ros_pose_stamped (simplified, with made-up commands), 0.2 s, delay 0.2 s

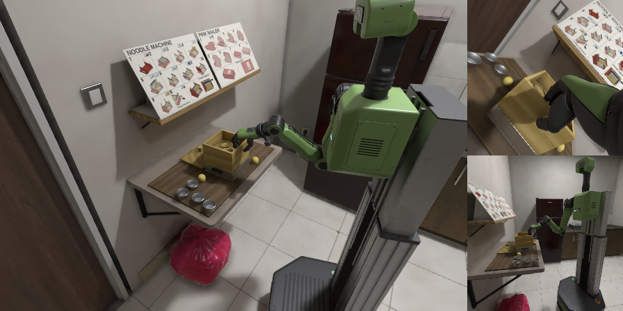R 482 -246 161, 28 -21 -94, 96 -1 29, 27, tips 16 26 124, 21 68 125, 4 68 125, -13 68 121. Base. Camera 249 751 828, 21 -79 -57, -97 -25 -1
pose: {position: {x: 0.4816, y: -0.2463, z: 0.1607}, orientation: {x: 0.712, y: 0.680, z: 0.029, w: 0.174}}
gripper: {position: 0.0273}
thumb: {thumb_x: 0.0155, thumb_y: 0.0259, thumb_z: 0.1241}
index: {index_x: 0.0209, index_y: 0.0683, index_z: 0.1250}
middle: {middle_x: 0.0037, middle_y: 0.0680, middle_z: 0.1253}
ring: {ring_x: -0.0127, ring_y: 0.0680, ring_z: 0.1212}
base: {forward: 0.0000, left: 0.0000, turn_left: 0.000}

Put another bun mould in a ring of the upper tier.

pose: {position: {x: 0.4813, y: -0.2460, z: 0.1887}, orientation: {x: 0.714, y: 0.677, z: 0.025, w: 0.178}}
gripper: {position: 0.0271}
thumb: {thumb_x: 0.0157, thumb_y: 0.0258, thumb_z: 0.1241}
index: {index_x: 0.0215, index_y: 0.0686, index_z: 0.1250}
middle: {middle_x: 0.0032, middle_y: 0.0675, middle_z: 0.1250}
ring: {ring_x: -0.0128, ring_y: 0.0682, ring_z: 0.1212}
